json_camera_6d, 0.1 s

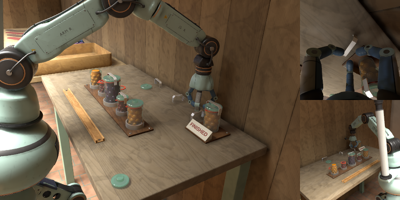R 197 34 996, -2 91 41, 64 33 -70, 31, tips 0 -23 133, 20 12 133, -20 11 133. Base. Camera 491, 2 -91 -42
{"arm": {"position": [0.197, 0.034, 0.996], "rotation": [0.770, -0.246, 0.589, 0.638, 0.331, -0.695], "gripper": 0.031, "thumb": [0.000, -0.023, 0.133], "index": [0.020, 0.012, 0.133], "middle": [-0.020, 0.011, 0.133]}, "base": [0.000, 0.000, 0.000]}

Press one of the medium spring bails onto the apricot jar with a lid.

{"arm": {"position": [0.197, 0.040, 0.998], "rotation": [0.783, -0.249, 0.570, 0.621, 0.334, -0.709], "gripper": 0.030, "thumb": [0.000, -0.023, 0.132], "index": [0.020, 0.011, 0.133], "middle": [-0.020, 0.011, 0.133]}, "base": [0.000, 0.000, 0.000]}
